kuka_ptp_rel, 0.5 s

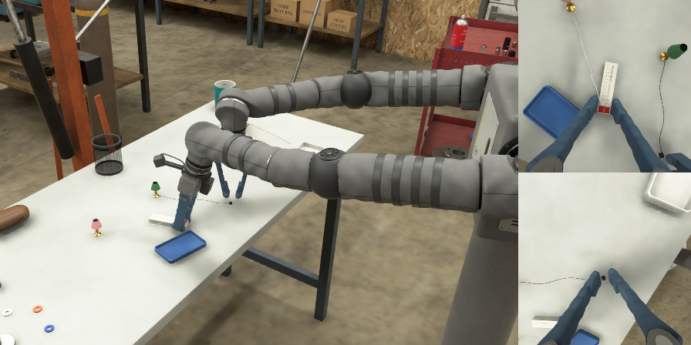R joints 80 8 -81 46 -136 107 81, 683 -79 32, 0 0 -100, -98 -22 0, 16. L joints 80 -1 -83 27 -133 83 5, 773 68 17, 27 0 -96, -2 -100 0, 25. Camera 327 1130 829, 20 -84 -50, -97 -25 3

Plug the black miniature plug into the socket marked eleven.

R: PTP_REL {A1 -0.68, A2 -0.86, A3 -0.22, A4 -2.02, A5 0.40, A6 -1.44, A7 -2.51}
L: GRIP(25.3)
